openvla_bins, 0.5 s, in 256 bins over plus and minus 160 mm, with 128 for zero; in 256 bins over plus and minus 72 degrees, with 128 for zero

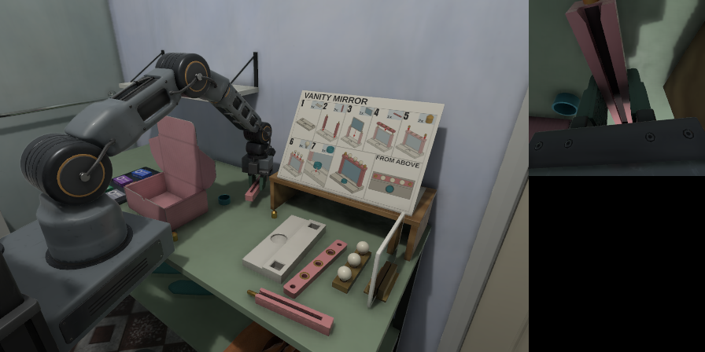R -24 31 1046, -1 93 37, 95 12 -28, 26. Base. Camera 523, -1 -91 -42

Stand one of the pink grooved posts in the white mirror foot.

112 115 59 159 123 116 0 128 128 128
